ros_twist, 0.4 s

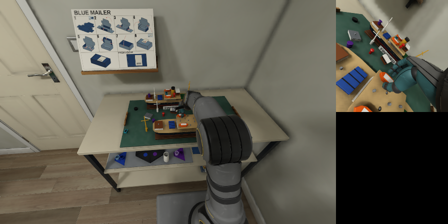R 550 29 119, -2 2 -100, 100 1 -2, 26, tips 13 20 104, 18 59 106, 4 58 106. Base. Head -5 44. Camera 22 152 645, 72 -6 -69, -8 -100 0

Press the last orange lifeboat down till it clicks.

twist: {linear: {x: 0.027, y: -0.001, z: 0.015}, angular: {x: -0.03, y: -0.04, z: 0.00}}
gripper: {position: 0.026}
thumb: {thumb_x: 0.000, thumb_y: 0.000, thumb_z: 0.000}
index: {index_x: 0.000, index_y: 0.000, index_z: 0.000}
middle: {middle_x: 0.000, middle_y: 0.000, middle_z: 0.000}
cmd_vel: {linear: {x: 0.000, y: 0.000}, angular: {z: 0.000}}
head: {pan: 0.00, tilt: 0.00}
